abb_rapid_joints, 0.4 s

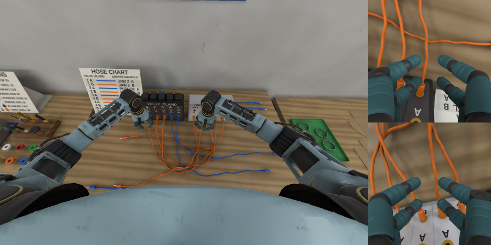R joints 44 28 -66 88 50 -87 -22, 464 -113 955, 2 0 -100, 26 96 0, 23, tips 19 -20 131, 19 20 131, -19 19 131, -19 -19 131. L joints 33 38 -48 91 48 -89 -43, 473 225 955, 1 0 -100, -18 98 0, 22, tips 19 19 131, 19 -19 131, -19 -19 131, -19 19 131. Torso joints 891. Base. Head 0 60. Camera 121 1 1575, 51 0 -86, 0 -100 0
T_ROB_R: MoveAbsJ [44.1,27.5,-65.6,88.2,49.6,-87.5,-22.2], vmax, fine, tool0;
T_ROB_R: g_MoveTo 23.2;
T_ROB_R: Set_thumb [19.0,-19.7,130.9];
T_ROB_R: Set_index [18.6,19.7,130.9];
T_ROB_R: Set_middle [-18.6,19.4,131.0];
T_ROB_R: Set_ring [-18.6,-19.0,131.0];
T_ROB_L: MoveAbsJ [33.0,38.1,-48.0,90.8,48.2,-88.7,-43.4], vmax, fine, tool0;
T_ROB_L: g_MoveTo 22.0;
T_ROB_L: Set_thumb [18.7,18.9,131.2];
T_ROB_L: Set_index [18.6,-19.3,130.9];
T_ROB_L: Set_middle [-18.6,-18.8,131.1];
T_ROB_L: Set_ring [-18.6,18.7,131.1];
Set_torso [891.4];
Set_base [0.0,0.0,0.0];
Set_head [0.1,59.5];

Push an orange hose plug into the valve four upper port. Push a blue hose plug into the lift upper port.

T_ROB_R: MoveAbsJ [35.8,41.2,-59.9,101.9,50.6,-87.9,-5.4], vmax, fine, tool0;
T_ROB_R: g_MoveTo 22.9;
T_ROB_R: Set_thumb [19.0,-19.5,130.9];
T_ROB_R: Set_index [18.6,19.6,130.9];
T_ROB_R: Set_middle [-18.6,19.5,130.9];
T_ROB_R: Set_ring [-18.6,-19.3,131.0];
T_ROB_L: MoveAbsJ [26.7,42.0,-42.8,97.4,48.2,-90.5,-23.9], vmax, fine, tool0;
T_ROB_L: Set_thumb [18.7,18.8,131.2];
T_ROB_L: Set_index [18.6,-20.1,130.9];
T_ROB_L: Set_middle [-18.6,-19.2,131.0];
T_ROB_L: Set_ring [-18.6,19.1,131.6];
Set_base [0.1,0.0,0.0];
